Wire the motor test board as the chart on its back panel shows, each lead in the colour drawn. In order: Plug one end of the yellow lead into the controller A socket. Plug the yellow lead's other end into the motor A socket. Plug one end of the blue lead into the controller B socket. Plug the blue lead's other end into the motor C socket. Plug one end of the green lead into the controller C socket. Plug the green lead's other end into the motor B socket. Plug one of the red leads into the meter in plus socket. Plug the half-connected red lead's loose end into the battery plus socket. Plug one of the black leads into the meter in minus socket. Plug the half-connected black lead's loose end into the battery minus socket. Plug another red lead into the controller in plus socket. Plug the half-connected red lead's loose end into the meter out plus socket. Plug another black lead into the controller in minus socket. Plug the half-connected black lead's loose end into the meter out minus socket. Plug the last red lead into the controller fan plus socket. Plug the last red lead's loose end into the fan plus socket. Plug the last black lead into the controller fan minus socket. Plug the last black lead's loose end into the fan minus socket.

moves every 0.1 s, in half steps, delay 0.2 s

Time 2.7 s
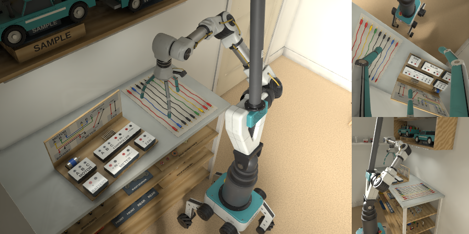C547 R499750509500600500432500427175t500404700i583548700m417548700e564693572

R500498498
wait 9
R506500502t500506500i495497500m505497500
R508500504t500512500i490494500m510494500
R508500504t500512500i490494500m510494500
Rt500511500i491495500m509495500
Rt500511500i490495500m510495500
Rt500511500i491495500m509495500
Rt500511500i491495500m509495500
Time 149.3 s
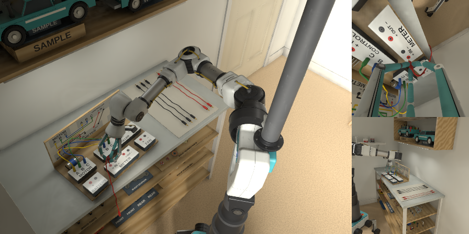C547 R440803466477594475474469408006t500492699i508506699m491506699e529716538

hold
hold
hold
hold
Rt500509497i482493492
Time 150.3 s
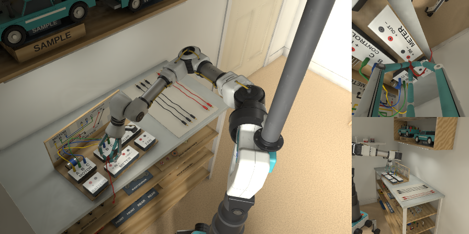C547 R440802466477594475474470408006t500492699i508506699m491506699e529716538

R508504500
R512510500
R510512500
R504510496
R498508494
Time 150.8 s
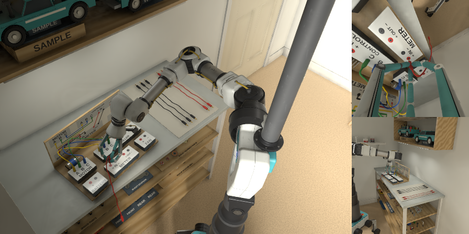C547 R442804467477594475474470408006t500492699i508506699m491506699e530716538

R496508494
R498508496
R500508498
Rt500507498i485495494m514493495
Rt500505499i488496495m511495496
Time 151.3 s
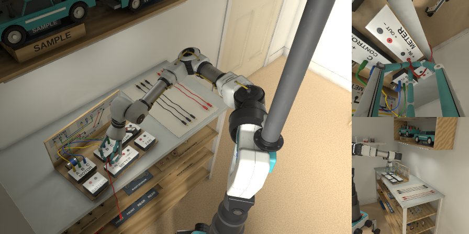C547 R441806466477594475474470408006t500492699i508506699m491506699e529718538

R502500498m513494495
Rm513494495
Rt500507497i486495494m514493494
Rt500509497i484494494m516492494
Rt500512496i480492492m519490492
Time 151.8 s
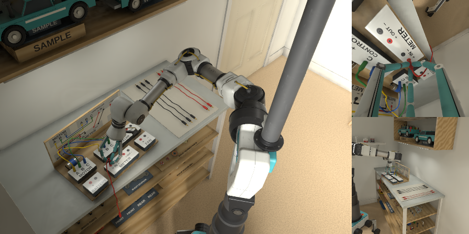C547 R441806466477594475474470408007t500491699i508506698m491506699e529718538

R498498496508500492500t500516494i475488488m525487488
R496498494517500485500i474487487m526486487
R492498490525500477500
R492498488529500473500m526486487
R494498490531500473500e420478441
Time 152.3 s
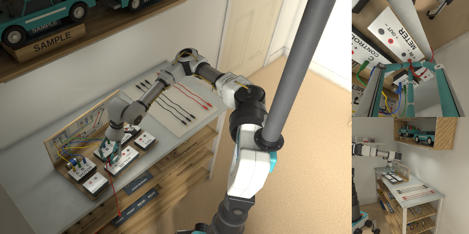C547 R441806466484597482473478406006t500493699i508506698m491506699e523717534

R496500492529500475500
R498504494523500481500i474488488m525487488
R502510498
R504514500
R506520502
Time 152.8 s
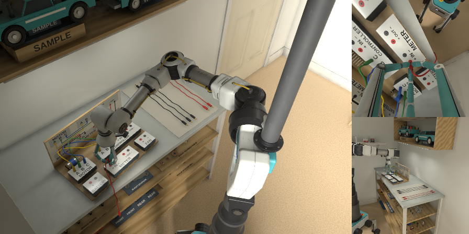C547 R440807466500600500471500404005t500493699i508506698m491506698e509713523

R506522502
R506522502
R506524502
R506528502
hold
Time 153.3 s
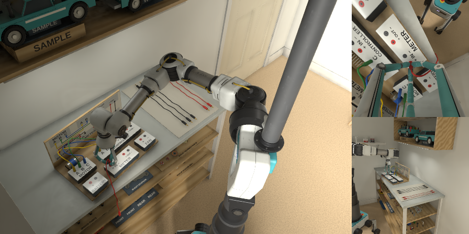C547 R440809466500600500471500404005t500493699i508505698m491506697e509714523

R506524500t500518492i477486490m524486490
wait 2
R504510500t500510496i487493495m513492495
R502502500t500501500i499500500m501499500
R502490500500500500500t500499500i500501500m500501500
R506474504500502500500t500498500i501501500m499501500
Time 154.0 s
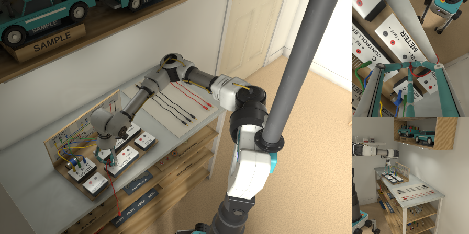C547 R441810466500600500471500404005t500492698i508505698m491506698e509715523

R519448517502510502500t500498500i501501500m499500500
R535428529504518504500t500497500i502501499m499500499
R551426524506530506500t500490501i507504501m494503500
R560436508506538508500t500487501i510505501m490505501e539470538
R563454476506544508500m492504502
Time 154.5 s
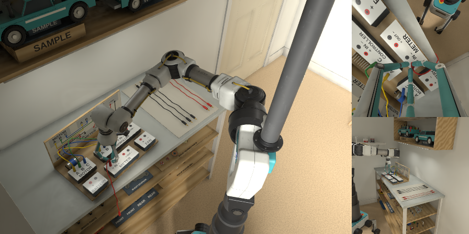C547 R444802470499600502465501406012t500489698i511507698m488507698e514711528

R560468450506546508500t500495500
R559480432506546508500
R553488428506546510500i501501501
R549498426506546510500
R543508428504546512500
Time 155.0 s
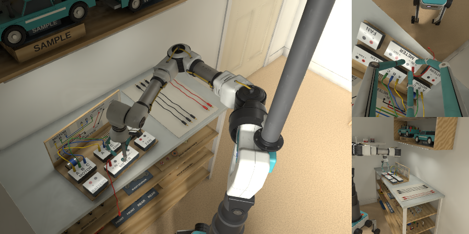C547 R456794463493600507437501423035t500476699i520511699m479512700e515709529

R535518425504546512500
R531526425501546514500
R527530423501546514500e462536452
R527532425501546516500e462538446
R525534425501546516500
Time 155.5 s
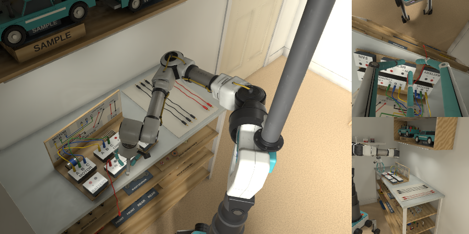C547 R463797448488598513415496448035t500476699i521512700m479512700e507716521

R525536425501546516500
R525540427501546514500
R523548429501546514500
R521566435501544516500
R516588443501544516500
